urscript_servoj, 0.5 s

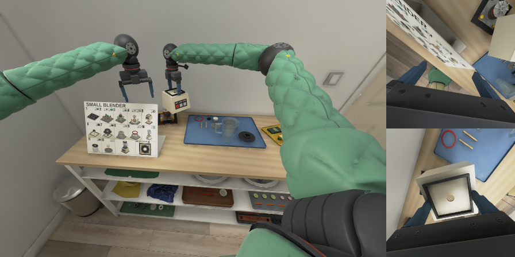R joints 108 39 -106 81 -76 88 -63, 915 -272 275, -1 0 -100, -98 -21 1, 95. L joints 95 20 -79 90 -86 103 -109, 798 -56 320, 0 0 -100, 0 -100 0, 110. Torso joints 699. Base. Camera 146 -40 591, 71 -34 -62, -42 -91 0
servoj([1.8921, 0.6854, -1.8471, 1.4088, -1.3183, 1.5441, -1.0931]) # right
rq_move(34) # right
servoj([1.6597, 0.3492, -1.3731, 1.5677, -1.4956, 1.7958, -1.9067]) # left
rq_move(0) # left
set_torso([0.699])
set_base([0.000, 0.000, 0.0000])

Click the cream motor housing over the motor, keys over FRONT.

servoj([1.8385, 0.4523, -1.8621, 1.0296, -1.2835, 1.5430, -0.7676]) # right
rq_move(54) # right
servoj([1.6609, 0.3464, -1.3733, 1.5685, -1.4956, 1.7964, -1.9033]) # left
set_base([0.000, 0.000, 0.0001])
